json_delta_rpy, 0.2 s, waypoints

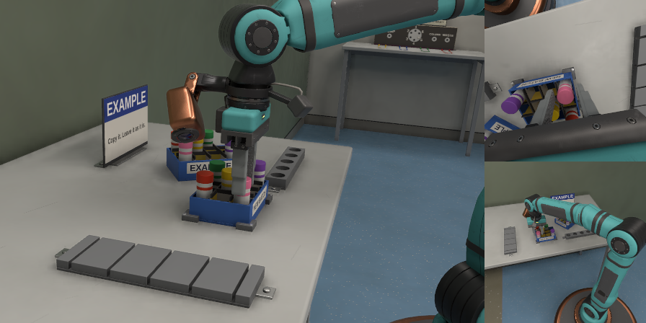R 538 183 70, 0 0 -100, 18 98 0, 39. Camera 492 958 342, 6 -95 -29, -100 -8 6

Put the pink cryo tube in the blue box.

{"arm": {"position": {"x": -0.3, "y": -0.3, "z": 1.0}}}
